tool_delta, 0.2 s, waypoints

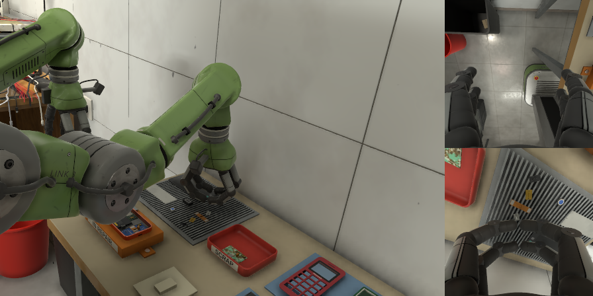R 17 427 706, 4 99 10, -94 1 34, 3, tips 19 -10 131, 18 9 131, -18 9 130, -18 -9 131. L -322 379 818, 0 100 0, 68 0 -73, 126, tips 18 74 147, 18 -74 147, -18 -74 147, -18 74 147. Base. Camera 1205, 4 40 92, 99 -10 0

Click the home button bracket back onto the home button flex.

R496497522499498498500t500500500i500500500m500500500r500500500 L500500500500500500500 B500499500
